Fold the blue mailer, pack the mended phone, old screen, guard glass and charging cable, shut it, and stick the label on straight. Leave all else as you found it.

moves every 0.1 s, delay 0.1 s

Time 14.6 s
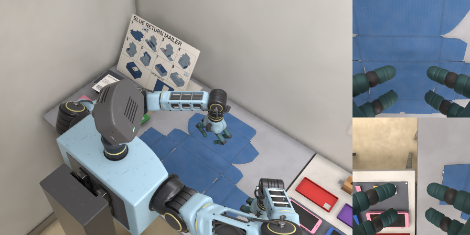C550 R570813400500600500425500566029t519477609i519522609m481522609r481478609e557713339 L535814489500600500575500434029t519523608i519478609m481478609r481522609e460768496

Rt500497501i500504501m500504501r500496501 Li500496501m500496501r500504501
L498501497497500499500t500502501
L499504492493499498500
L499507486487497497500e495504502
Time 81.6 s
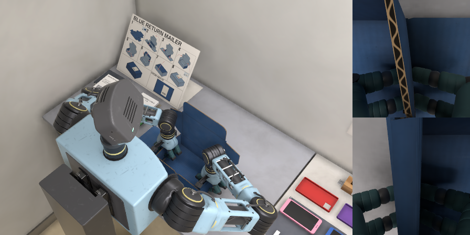C550 R534849454502600498426503568008t519489609i519514609m481514609r481488608e561776387 L489850495497600497427500568000t518506606i519493606m481495606r481507606e417779508

Rt500504497i500494496m500494496r500505497
R498499500499501500500t500505496i500492495m500492495r500507496
Rt500505497i500494496m500494497
R498501500 Lr500484488
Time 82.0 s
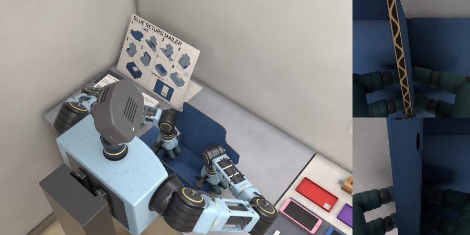C550 R534849454502600497427504568005t519490608i519511607m481511607r481490607e561776387 L489850495497600497427500568000t518506606i519493606m481495606r481507606e416779508

R498503500i500495497
R498505500499500499500
R498507500
R498509501499500498500
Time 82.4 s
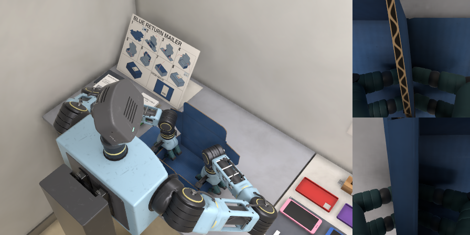C550 R534850454503600497427504568004t519490608i519511607m481511607r481490607e561777387 L489850495497600497427500568000t518506606i519493606m481495606r481507606e417779508

R498511500498500498500m500497498r500505497
R498513500
R498514500m500496498
R498515500m500495497
